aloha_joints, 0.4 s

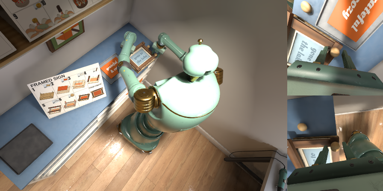R joints 47 21 -42 81 84 -126 136, 516 -186 838, 0 0 -100, -83 -55 1, 46. L joints 66 1 -59 44 81 -105 -158, 581 70 837, -1 0 -100, 73 69 -1, 46. Torso joints 349. Base. Camera -117 531 1986, 24 -36 -90, -39 -89 24
[1.149, 0.009, -1.022, 0.759, 1.413, -1.826, -2.759, 0.42, 0.813, 0.359, -0.727, 1.414, 1.475, -2.206, 2.374, 0.42, 0.349, 0.000, 0.000, 0.000]

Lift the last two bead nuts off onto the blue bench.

[1.146, 0.009, -1.025, 0.762, 1.405, -1.819, -2.766, 0.11, 0.811, 0.359, -0.726, 1.416, 1.465, -2.197, 2.376, 0.11, 0.349, 0.000, 0.000, 0.000]
